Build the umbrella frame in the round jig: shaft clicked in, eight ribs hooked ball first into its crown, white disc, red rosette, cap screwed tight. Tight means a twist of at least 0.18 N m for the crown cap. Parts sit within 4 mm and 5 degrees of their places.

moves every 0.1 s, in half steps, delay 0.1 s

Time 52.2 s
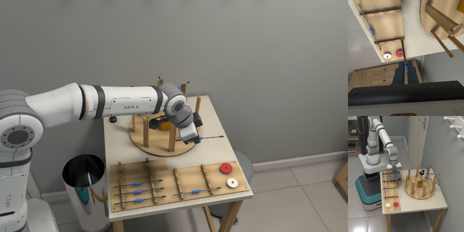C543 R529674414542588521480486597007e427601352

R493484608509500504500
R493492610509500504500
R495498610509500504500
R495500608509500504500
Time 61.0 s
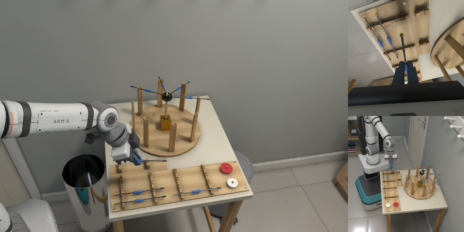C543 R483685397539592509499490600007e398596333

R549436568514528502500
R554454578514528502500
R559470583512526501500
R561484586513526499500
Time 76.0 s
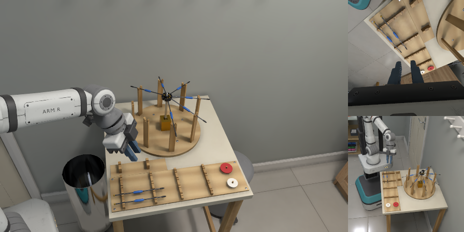C543 R480675390539592500522490597020e393597329

R487586476492462500500
R492596483492464498500
R494598490492466498500
R495590495494470499500
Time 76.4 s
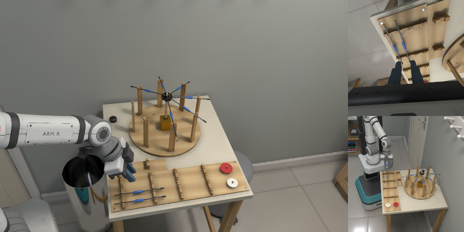C543 R478695385539592506495496600020e392597329

R499568498496478499500
R498544500496488499500
R500520500498494500500
R500506500
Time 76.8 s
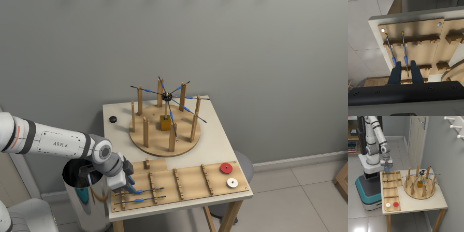C543 R478708385539592508480500598020e399596334

hold
hold
R504508501
R508518502
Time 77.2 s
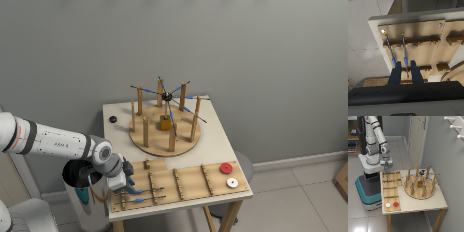C543 R478708385539592508480500598020e399596335

R512528503
R514532503
R512528503
R508520502
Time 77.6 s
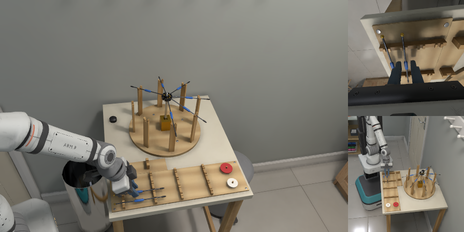C543 R480714385539592508480500598020e404596339

R504508501
R502502500
hold
R500500500502500500480
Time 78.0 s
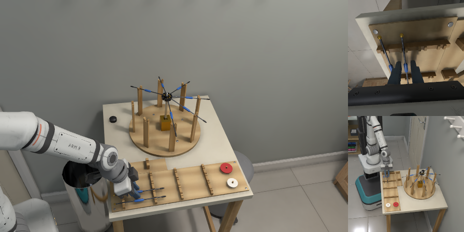C543 R481716386539592508480500598020e407597341

hold
hold
hold
hold
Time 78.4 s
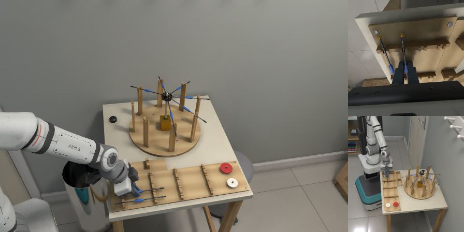C543 R481716386539592509480499598007e407597341

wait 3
R500482500498502500500
R500462500498504500500
R500436500498512500500
R500416500498520501500
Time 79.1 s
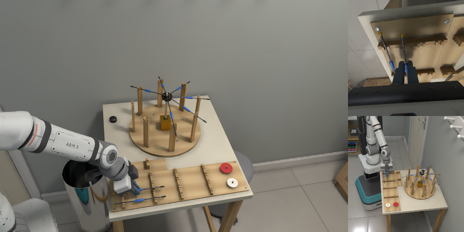C543 R481714386539592508481500598007e404596339

R501406502495528503500
R503408505493536502500
R504418509493538502500
R503426513495538503500
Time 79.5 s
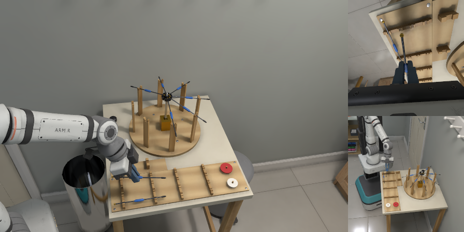C543 R481693386538592497501503600007e398596333

R504438517495538503500
R505448522493536502500
R504456524495536503500
R504462526495536503500
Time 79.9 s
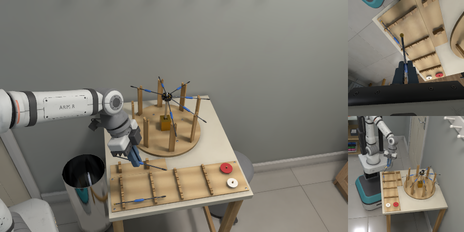C543 R482681389534593485526506596007e401596337

R505470528495538505500
R506476533497538505500
R506482534497536505500
R505486536497536505500
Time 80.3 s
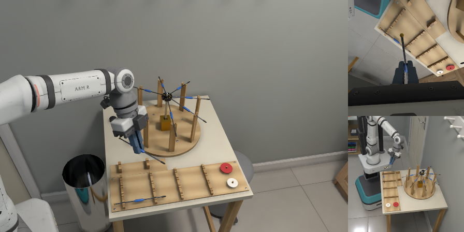C543 R483673395525593473551511585007e409597345

R506494541497538505500
R506498541499538506500
R506500541499536506500
R506500541499536506500
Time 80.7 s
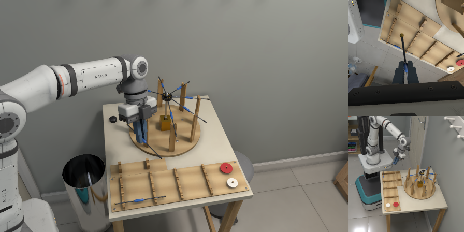C543 R484670405511593465575516564007e418600356

R506502543499536506500
R506502543500536506500
R506500543500538506500
R506500541500538506500
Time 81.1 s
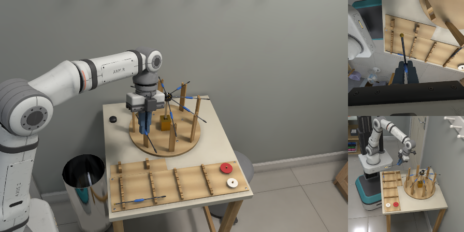C543 R485670413499593463587519545007e427605366

R506500541500536506500
R506500543501536504500
R508500543501538504500
R508500543502538507500
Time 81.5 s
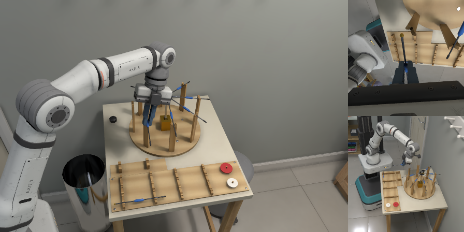C543 R487670422484592465595524519007e435611374

R506500543502536507500
R506502543503536505500
R505502545505538505500
R506500543505538505500
